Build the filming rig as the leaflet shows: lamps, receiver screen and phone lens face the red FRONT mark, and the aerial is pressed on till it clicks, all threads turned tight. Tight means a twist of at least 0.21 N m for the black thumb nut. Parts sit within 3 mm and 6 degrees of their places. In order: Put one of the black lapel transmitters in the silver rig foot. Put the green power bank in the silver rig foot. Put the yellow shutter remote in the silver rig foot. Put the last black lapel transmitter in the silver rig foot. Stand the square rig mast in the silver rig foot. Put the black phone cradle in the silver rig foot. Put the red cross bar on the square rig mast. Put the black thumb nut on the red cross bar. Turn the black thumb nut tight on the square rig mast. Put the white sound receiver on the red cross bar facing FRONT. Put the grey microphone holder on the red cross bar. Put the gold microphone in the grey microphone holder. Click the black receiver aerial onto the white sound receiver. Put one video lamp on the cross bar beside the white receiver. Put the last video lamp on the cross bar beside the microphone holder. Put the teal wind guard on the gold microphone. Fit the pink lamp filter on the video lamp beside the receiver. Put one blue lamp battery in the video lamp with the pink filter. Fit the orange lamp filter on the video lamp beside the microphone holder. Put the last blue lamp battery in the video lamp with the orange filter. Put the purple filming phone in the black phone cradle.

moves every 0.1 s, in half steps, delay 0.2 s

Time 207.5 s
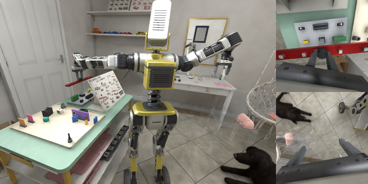C522 R687558520500600500401500488110e648490461 L363589542500600500443500418029e406538485

L502500501500500500512
hold
hold
hold
L498500499
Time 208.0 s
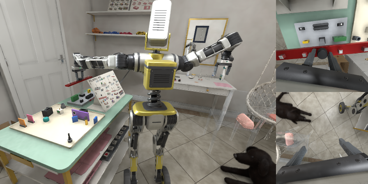C522 R687558520500600500401500488110e648490461 L363589542500600500443500418041e406538485

L500500500500480500500
L503500499500454500500
L503500499500428500500
L500500500500406500500
L500500500500394500500
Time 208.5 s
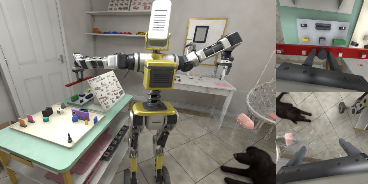C522 R687558520500600500401500487110e648490461 L363589542500600500464500407041e406539484

L500500500500392500500
L500500500500392500500
L500500500500392500500
L500500500500392500500
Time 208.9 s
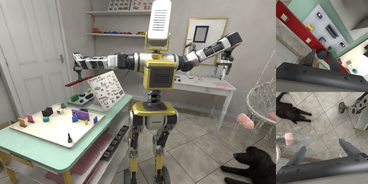C522 R687558520500600500401500487110e648490461 L363589542500600500542500409041e406539484

L500500500500392500500
L500500500500392500500
L500500500500390500500
L500500500500390500500
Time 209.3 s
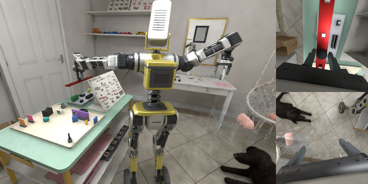C522 R687558520500600500401500487110e648490461 L363589542500600500595500470041e406539485

L500500500500392500500
L500500500500392500500
L500500500500392500500
L500500500499392502500
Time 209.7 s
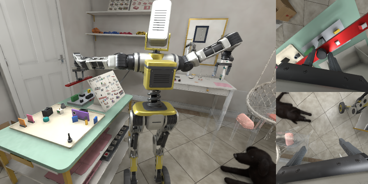C522 R687558520500600500401500487110e648490461 L363589542500600500586500551041e406540485

L500500500499392502500
L502500501500392500500
L502500501500392500500
L500500500500392500500
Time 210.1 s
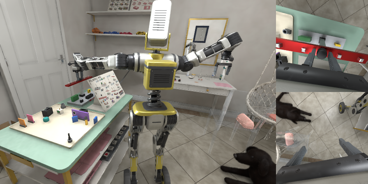C522 R687558520500600500401500487110e648490461 L363589542500600500521500598041e406540485

L500500500500392500500
L500500500500392500500
L500500500500392500500
L500500500500392500500
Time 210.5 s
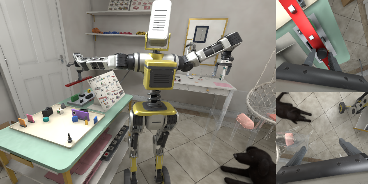C522 R687558520500600500401500487110e648490461 L363589542500600500442500581041e406541485

L500500500500392500500
L500500500500402500500
L500500500500420500500
L500500500500450500500
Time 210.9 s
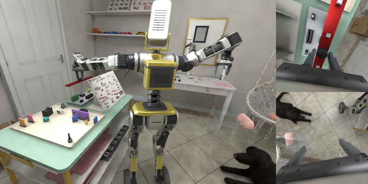C522 R687558520500600500401500487110e648490461 L363589542500600500401500513041e407541485

L498500499500480500500
hold
L500500500500500500460
hold
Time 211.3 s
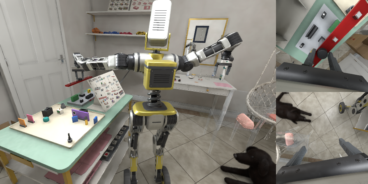C522 R687558520500600500401500487110e648490461 L363589542500600500402500481041e407542486

hold
hold
hold
L503500499500518500500
L503500499500544500500
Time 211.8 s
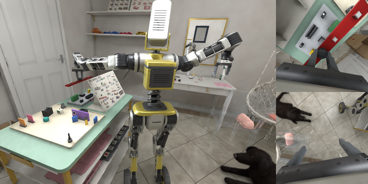C522 R687558520500600500401500487110e648490461 L363589542500600500402500481029e407542486

L503500499498572499500
L503500499498596499500
L503500499498606499500
L501500498498608499500
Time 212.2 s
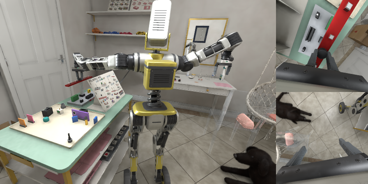C522 R687558520500600500401500487110e648490461 L363589542500600500401500513029e407541485

L500500500498610499500
L500500500498610499500
L500500500498608499500
L500500500498608499500
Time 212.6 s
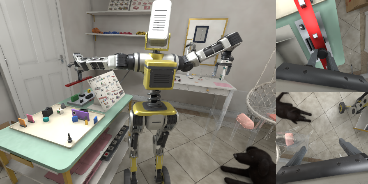C522 R687558520500600500401500487110e648490461 L363589542500600500442500581029e406541485

L500500500498608499500
L499500502498608499500
L499500502498608499500
L499500502500610500500
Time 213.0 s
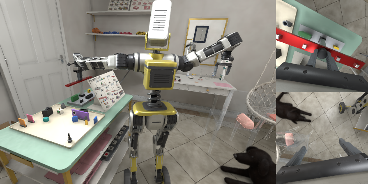C522 R687558520500600500401500487110e648490461 L363589542500600500521500598029e406540484

L501500503500610500500
L501500503500608500500
L501500503500608500500
L501500503500608500500
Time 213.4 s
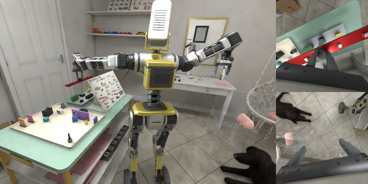C522 R687558520500600500401500487110e648490461 L363589542500600500587500550029e406539484

L502500504500608500500
L502500504500610500500
L502500504500610500500
L502500504500608500500
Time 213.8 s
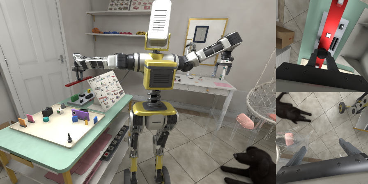C522 R687558520500600500401500487110e648490461 L363589542500600500595500470029e406539484

L502500504500608500500
L503500502500610500500
L503500502500610500500
L503500502500608500500
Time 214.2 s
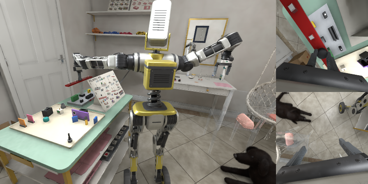C522 R687558520500600500401500487110e648490461 L363589542500600500542500409029e406538484

L503500502498596499500
L503500502498580499500
L504500500500552500500
L504500500500522500500
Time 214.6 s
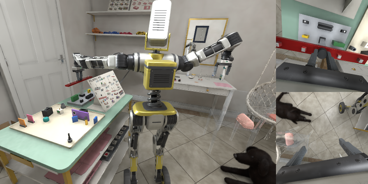C522 R687558520500600500401500488110e648490461 L363590542500600500464500407029e406538484

hold
hold
L500498500500500500500
hold
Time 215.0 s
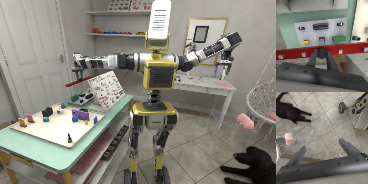C522 R687558520500600500401500488110e648490461 L363590542500600500443500418029e406538484

hold
hold
L501498498500500500512
hold
L500500500500496500500
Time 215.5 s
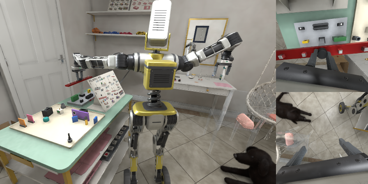C522 R687558520500600500401500487110e648490461 L363590542500600500443500418029e406538484

L502502501500474500500
L503502502498448499500
L502500501498424499500
L500500500500406500500
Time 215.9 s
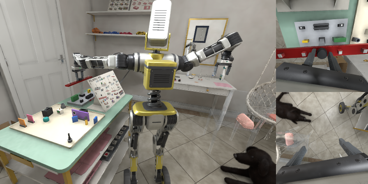C522 R687558520500600500401500488110e648490461 L363589542500600500450500413041e406538484

L498500499501398503500
L500500500499396502500
L500500500500396500500
L500500500502398501500
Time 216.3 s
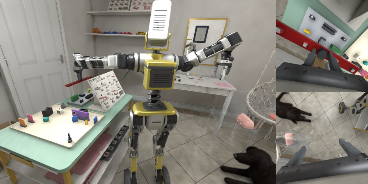C522 R687558520500600500401500487110e648490461 L363590542500600500515500401041e406538484

L500500500500398500500
L500500500500396500500
L499500502500396500500
L498500499500396500500
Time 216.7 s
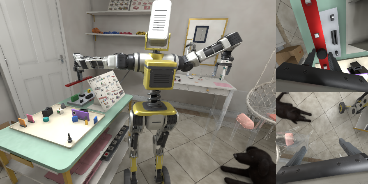C522 R687558520500600500401500487110e648490461 L363589542500600500581500441041e406539485

L502500501500396500500
L502500501499396502500
L500500500499398502500
L500500500500398500500
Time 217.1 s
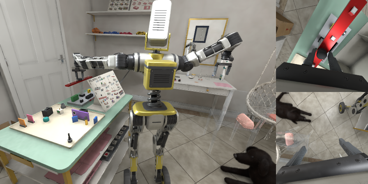C522 R687558520500600500401500487110e648490461 L363590542500600500599500517041e406539485

L500500500500396500500
L500500500500396500500
L500502500500396500500
L501502498499396502500
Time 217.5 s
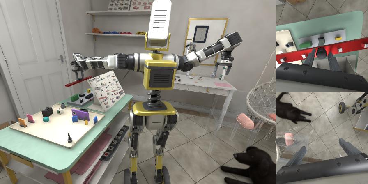C522 R687558520500600500401500487110e648490461 L363589542500600500557500582041e406539485

L500500500499398502500
L500498500500398500500
L500500500500396500500
L500500500500398500500
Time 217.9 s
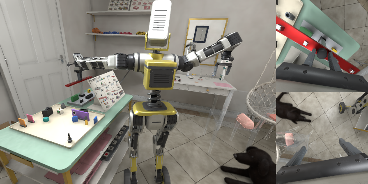C522 R687558520500600500401500487110e648490461 L363590542500600500481500598041e406540485

L500500500500412500500
L500500500500432500500
L500500500500460500500
hold
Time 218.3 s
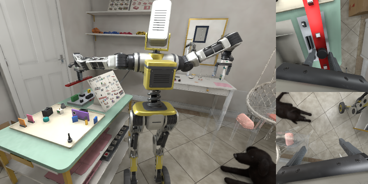C522 R687558520500600500401500487110e648490461 L363589542500600500420500559041e406540485

hold
L500500500500500500460
hold
hold
